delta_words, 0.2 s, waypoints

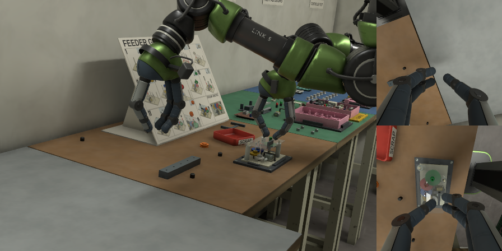R 235 308 1211, 1 100 -3, 93 -2 -37, 10, tips 0 -14 145, 12 13 146, -12 13 147. L -41 243 940, 0 100 0, -81 0 -59, 14, tips 0 16 146, 12 -15 147, -12 -15 146. Base. Camera 391, 2 25 97, 100 -9 0

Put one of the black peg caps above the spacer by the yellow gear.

R up 5 open 1t500499500i500500501m500502500 L right 0 open 1t500500500i500500500m500500500 B500500500
